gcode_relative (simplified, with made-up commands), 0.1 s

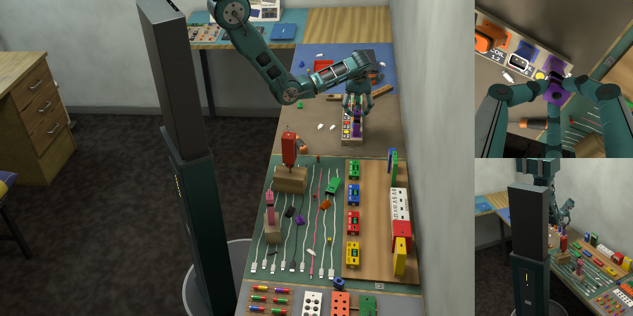R 536 16 133, 0 -2 -100, -54 -84 2, 23, tips 0 -17 151, 18 11 152, -18 11 152. Base. Camera -352 -1287 1148, 23 76 -61, 92 -37 -10

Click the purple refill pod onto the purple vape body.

G91 G1 X-0.1 Y0.1 Z-4.8 A0.0 B0.0 C0.0 S8.2
M100 (index) 0.0 1.0 -0.8
